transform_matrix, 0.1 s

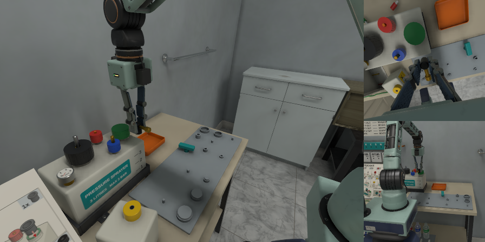R 561 -8 976, 0 -1 -100, -1 -100 1, 21. Base. Camera 224 315 1232, 44 -76 -47, -86 -51 3
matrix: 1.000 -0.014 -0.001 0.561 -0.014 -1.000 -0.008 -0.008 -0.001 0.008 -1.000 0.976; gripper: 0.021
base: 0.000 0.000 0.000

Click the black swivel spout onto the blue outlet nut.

matrix: 1.000 -0.014 -0.001 0.585 -0.014 -1.000 -0.008 0.039 -0.001 0.008 -1.000 0.992; gripper: 0.010
